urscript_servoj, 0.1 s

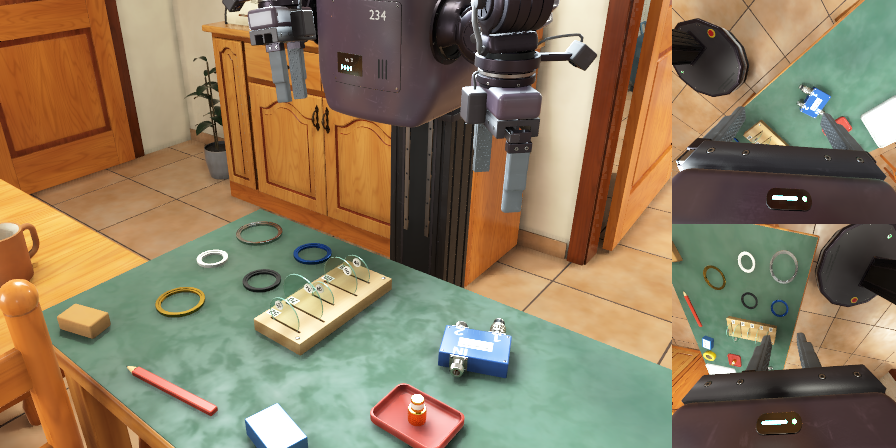R joints 145 12 -108 105 -54 43 -90, 393 68 247, 9 20 -98, -96 -25 -14, 36. L joints -1 137 1 111 -68 42 76, 396 413 192, 0 0 -100, 71 71 0, 110. Torso joints 623. Camera 1025 718 486, -66 -60 -46, -66 75 -3
servoj([2.5368, 0.2180, -1.8842, 1.8400, -0.9461, 0.7552, -1.5733]) # right
rq_move(171) # right
servoj([-0.0249, 2.3850, 0.0234, 1.9411, -1.1939, 0.7403, 1.3241]) # left
rq_move(0) # left
set_torso([0.623])

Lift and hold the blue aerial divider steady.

servoj([2.4481, 0.2968, -1.8039, 1.8869, -0.9895, 0.6360, -1.1255]) # right
servoj([-0.1030, 2.3740, 0.0518, 1.8838, -1.1837, 0.7216, 1.0058]) # left
set_torso([0.622])
